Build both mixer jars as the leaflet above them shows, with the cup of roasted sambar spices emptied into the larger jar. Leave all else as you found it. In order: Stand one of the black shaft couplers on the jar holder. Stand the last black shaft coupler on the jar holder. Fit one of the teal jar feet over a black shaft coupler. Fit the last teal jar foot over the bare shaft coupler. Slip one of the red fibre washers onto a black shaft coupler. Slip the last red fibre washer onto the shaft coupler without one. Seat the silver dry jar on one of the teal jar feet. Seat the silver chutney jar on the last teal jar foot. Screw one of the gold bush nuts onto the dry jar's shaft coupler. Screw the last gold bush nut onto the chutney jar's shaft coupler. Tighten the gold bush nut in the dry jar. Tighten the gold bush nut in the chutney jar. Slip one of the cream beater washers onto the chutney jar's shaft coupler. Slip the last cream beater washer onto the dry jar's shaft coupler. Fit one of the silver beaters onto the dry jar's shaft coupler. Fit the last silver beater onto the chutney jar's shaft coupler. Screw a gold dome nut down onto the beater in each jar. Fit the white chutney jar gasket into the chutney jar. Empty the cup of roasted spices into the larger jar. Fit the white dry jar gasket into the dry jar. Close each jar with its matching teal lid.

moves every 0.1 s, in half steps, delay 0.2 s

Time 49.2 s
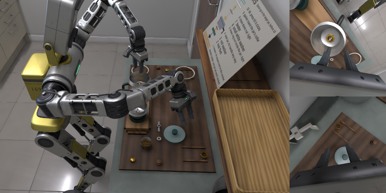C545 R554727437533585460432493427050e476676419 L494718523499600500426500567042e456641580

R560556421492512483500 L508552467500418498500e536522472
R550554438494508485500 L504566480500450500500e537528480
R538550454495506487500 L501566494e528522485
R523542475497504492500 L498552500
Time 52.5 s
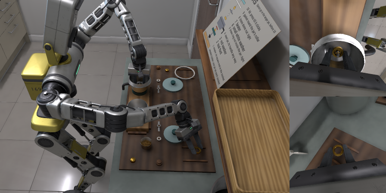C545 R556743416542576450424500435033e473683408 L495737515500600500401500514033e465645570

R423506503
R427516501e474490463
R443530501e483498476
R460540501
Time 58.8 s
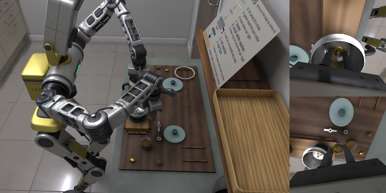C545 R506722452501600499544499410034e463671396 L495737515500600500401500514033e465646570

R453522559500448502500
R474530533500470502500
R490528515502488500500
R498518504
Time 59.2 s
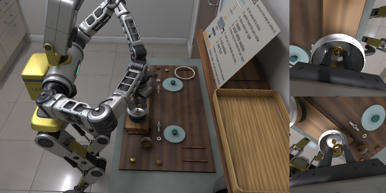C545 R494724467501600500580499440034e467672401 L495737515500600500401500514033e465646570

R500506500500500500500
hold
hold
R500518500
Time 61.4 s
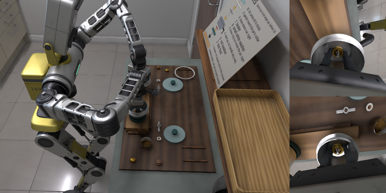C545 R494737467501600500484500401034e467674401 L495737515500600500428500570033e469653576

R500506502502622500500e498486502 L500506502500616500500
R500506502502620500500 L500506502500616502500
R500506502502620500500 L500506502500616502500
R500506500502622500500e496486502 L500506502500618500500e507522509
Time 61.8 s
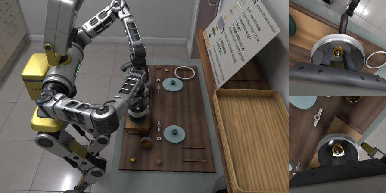C545 R494737467501600499414500449034e467672402 L495737515500600500504500600033e471659579

R500506500502622500500 L500506502500618500500
R500506500502622500500 L500506502500616500500
R500506500500622500500 L500506502502616500500
R502506500500622500500e497480508 L500506502502616500500e505518505
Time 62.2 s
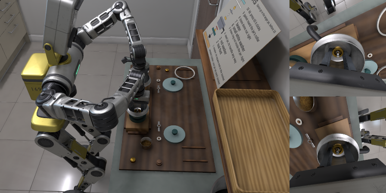C545 R493737467500600500406500533034e466669402 L495737515500600500578500563033e472663581

R502506500500622500500 L500506502502616500500
R500506500500622500500 L500506502500616500500
R500506500502622500500 L500506502500618500500e503518504
R500506500502622500500e495478509 L500506502500618500500
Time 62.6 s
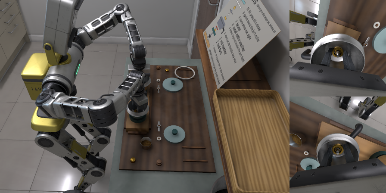C545 R493737468501600500465500594034e466665403 L495737515500600500599500485033e473667582

R500506500502622502500 L500506502502616500500
R500506500502622502500 L500506502500616500500
R500506500502622500500 L500506502500616500500
R500506500502622500500e494476513 L500506502500616500500e502514502
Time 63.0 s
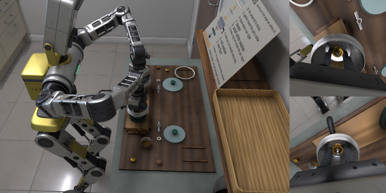C545 R493737468501600500550500586034e465660405 L495737515500600500554500416033e474671583

R500506500502622500500 L502506502500616500500
R500506500502614500500 L502506500500616500500
R500506500500572500500 L502506500500618500500e502512504
R498506500500528500500 L500506500500610500500
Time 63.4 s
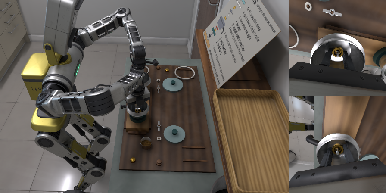C545 R494738468501600500599499517034e463656408 L495737515500600500474500403033e474674584

L500506500500570500500
hold
L500506500500506500500
hold
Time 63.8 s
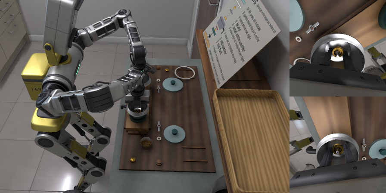C545 R494738468501600500600499495034e463655408 L495737515500600500422500437033e474675584

hold
R498506500500500500510 L500506500500500500510
R498506500500500500508 L500506500500500500509
hold
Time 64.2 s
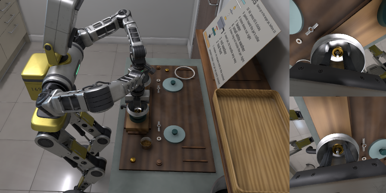C545 R494738468501600500600499495042e463655408 L495737515500600500422500437042e474675584

R500500500
L500500500500492500500
L502500500500452500500
R500500500500492500500 L502500500500410500500
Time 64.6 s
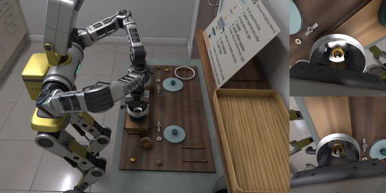C545 R493738468501600500600499495042e463655408 L495738515500600500422500437042e475675584

R500500500500452500500 L500498500500388500500e496482500
R500500500500408500500 L500500500500384500500
R500500500500386500500 L500500500500384500500
R500500500498382500500 L500500500500384500500
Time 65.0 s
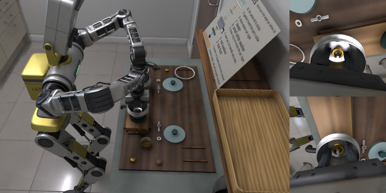C545 R493738468501600500598499519042e464657407 L495738516500600500476500403042e474673584

R500500500498382500500e505518493 L500500500500384500500e496484498
R500500500500382500500 L500500500500384500500
R500500500500382500500 L500498500500382500500
R500500500500382500500 L500500500500382500500e497482496
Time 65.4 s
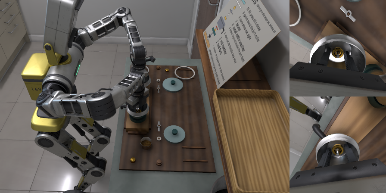C545 R493738468500600500550500587042e465662405 L495738515500600500557500418042e474670583

R500500500500382500500 L500500500500384500500
R500500500500380500500e503514494 L500500500500384500500
R500500500500380500500 L500500500500384500500
R500498500500382500500 L500500500500382500500e495478493
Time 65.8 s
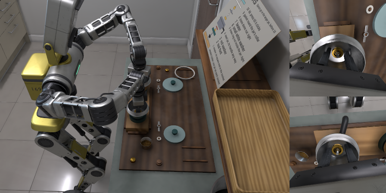C545 R493738468500600500456500590042e466666403 L495738515500600500600500500042e473666582

R500498500500382498500 L500500500500382500500
R500500500500382498500 L500498500500384498500
R500502500500380500500 L500500500500384500500
R500500500500380500500e502512498 L500500500500384500500e491476489
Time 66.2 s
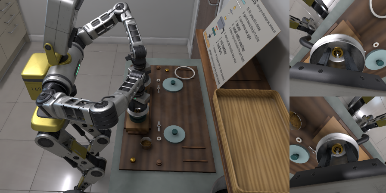C545 R493738468501600500406500535042e467670402 L495738515500600500573500568042e472662581

R500500500500382500500 L500500500500384500500
R500498500500382500500 L500498500500384500500
R502498500498382500500 L500500500500382500500
R500500500500380500500e502508500 L500500500500382500500e490470483
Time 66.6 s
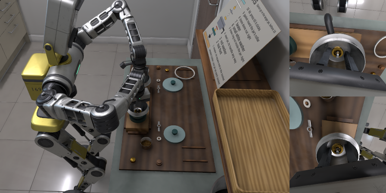C545 R493738468500600500413500451042e467673401 L495737515500600500497500600042e470658579

R500500500500380500500 L498500500500384500500
R500500500500382500500 L500498500500384500500
R500500500500382500500 L500500500500384500500
R500500500500382500500e500508496 L500500500500392500500
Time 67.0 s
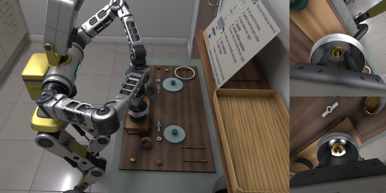C545 R493737468500600500482500402042e468676401 L495737516500600500423500563042e468652575

R498500500500380500500 L500500500500430500500
R500498500500388500460 L500500500500474500460
R500500500500430500460 L500500500500496500460
R500500500500474500467 L500500500500500500490
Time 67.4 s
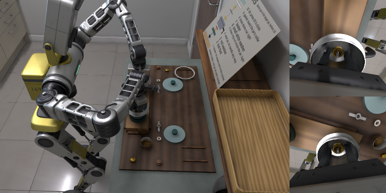C545 R493737468500600500563500422041e468678400 L495737515500600500400500506040e467648572

R500500500 L500500500500500500490
L500500500500502500490
R500502500 L500502500
R500506500500508500500 L500504500
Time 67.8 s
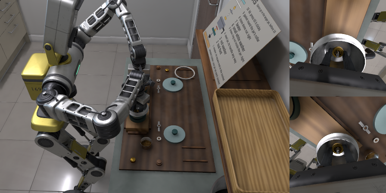C545 R493737468500600500578500437033e468678400 L495737515500600500400500506033e467648572

R500506500500550500500 L500506500
R500506500500594500500e498488502 L500506500500508500500
R500506500500616500500 L500506500500548500500
R500506500500622500500 L500506500500594500500
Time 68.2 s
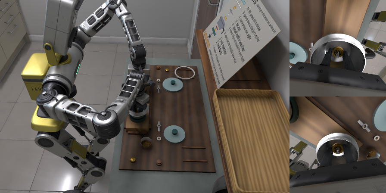C545 R493737468500600500561500421033e468677401 L495737515500600500400500506033e467648573

R500506500500624500500 L500506500500618502500
R500506500500624502500e500486504 L500506500502622500500e512526516
R500506498500622502500 L500506500500622500500
R500506498500622500500 L500506500500624500500
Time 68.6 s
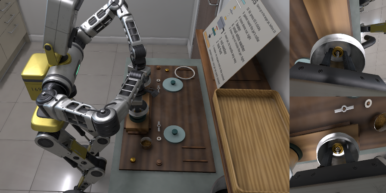C545 R493737468501600500478500402033e468675401 L495737515500600500425500566033e469654576

R500506498500624500500 L500506500500624502500
R500506500500624502500e498484504 L500506502500622500500e506524513
R500506500500624502500 L500506502500622500500
R500506500500622500500 L500506502502622500500
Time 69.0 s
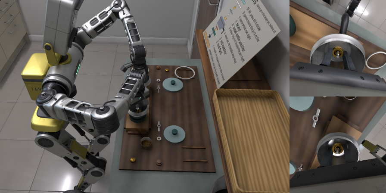C545 R494737468500600500406500466033e467672402 L495737515500600500515500599032e471659579

R500506500500622500500 L500506502502624500500
R498506500500624502500e497484506 L500506502500624500500e505520507
R498506500500624502500 L500506502500622500500
R498506500500622502500 L500506502502622500500
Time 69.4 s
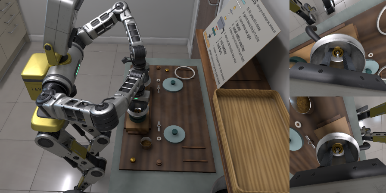C545 R494737468500600500414500551033e467669402 L495737515500600500586500551032e472664581

R498506500500622502500 L500506502502624500500
R498506500500624502500e497478508 L500506502502624500500e505518505
R498506500500624502500 L500506502500622500500
R498506500500622500500 L500506502500622500500
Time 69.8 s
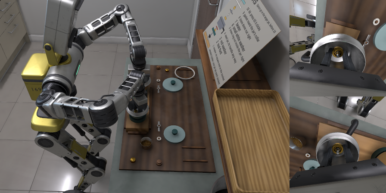C545 R494737468500600500474500597033e466665404 L495738515500600500597500476032e473668583

R498506500500622500500 L500506500500622500500e504516502
R498506502502624502500 L502506500500624500500
R498506502502624502500e494476513 L502506500500624500500
R500506502502622500500 L502506500500622500500
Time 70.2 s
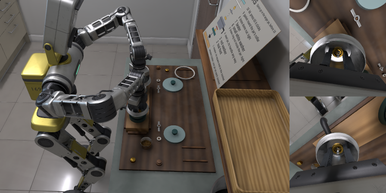C545 R494738468501600500558500581033e465661405 L495738515500600500543500410032e474671583

R500506500500622500500 L500506500500622500500e502512502
R500506500500616500500 L500506500500624500500
R500506500500574500500 L500506500500624500500
R500506500500530500500 L500506500500614500500
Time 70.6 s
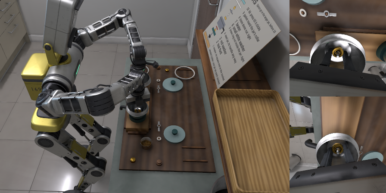C545 R493738468500600500600500497033e463656408 L495738515500600500447500415032e474674584

L500506500500574500500
hold
L500504500500506500500
hold
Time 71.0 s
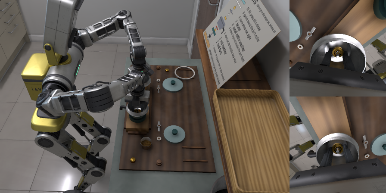C545 R493738468500600500599500484033e463655409 L495738515500600500411500455032e475676584

R500506500500500500510 L500504500500500500510
R500506500500500500509
hold
hold
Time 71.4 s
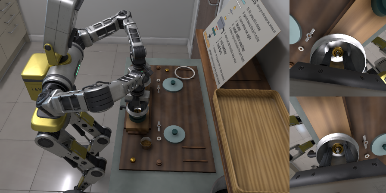C545 R493738468500600500599500484043e463655409 L495738516500600500411500455042e475677584

L500500500500492500500
L500500500500452500500e498488498
R500500500500492500500 L500500500500408500500
R500500500500452500500 L500500500500384500500
